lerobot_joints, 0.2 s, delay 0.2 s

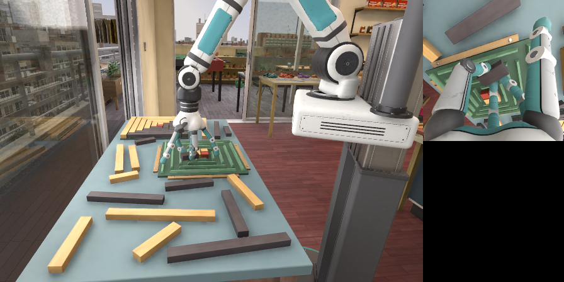R joints -21 32 119 0 29 69, 483 167 74, 0 0 -100, 68 -74 0, 23, tips 0 -22 146, 98 -32 141, 10 15 145, -11 15 146, -89 -29 145. Torso joints 733. Base. Camera 180 906 424, 27 -89 -36, -95 -30 3
{"j1.pos": -21.4, "j2.pos": 32.0, "j3.pos": 118.5, "j4.pos": 0.3, "j5.pos": 29.2, "j6.pos": 68.5, "grip.pos": 15, "thumb_x.pos": 0.0, "thumb_y.pos": -21.8, "thumb_z.pos": 146.5, "index_x.pos": 97.7, "index_y.pos": -31.8, "index_z.pos": 141.5, "middle_x.pos": 10.2, "middle_y.pos": 15.5, "middle_z.pos": 145.5, "ring_x.pos": -11.0, "ring_y.pos": 15.4, "ring_z.pos": 145.6, "little_x.pos": -89.3, "little_y.pos": -29.4, "little_z.pos": 144.7, "t1.pos": 733.4, "forward.pos": 0.0, "left.pos": 0.0, "turn_left.pos": 0.0}

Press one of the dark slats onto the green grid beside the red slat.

{"j1.pos": -12.5, "j2.pos": 30.0, "j3.pos": 124.1, "j4.pos": -0.4, "j5.pos": 26.1, "j6.pos": 75.5, "grip.pos": 5, "thumb_x.pos": 0.0, "thumb_y.pos": -4.2, "thumb_z.pos": 136.8, "index_x.pos": 99.7, "index_y.pos": -32.5, "index_z.pos": 140.6, "middle_x.pos": 15.2, "middle_y.pos": 3.5, "middle_z.pos": 141.5, "ring_x.pos": -13.6, "ring_y.pos": 1.6, "ring_z.pos": 140.5, "little_x.pos": -89.0, "little_y.pos": -29.2, "little_z.pos": 144.8, "t1.pos": 733.4, "forward.pos": 0.1, "left.pos": 0.0, "turn_left.pos": 0.0}
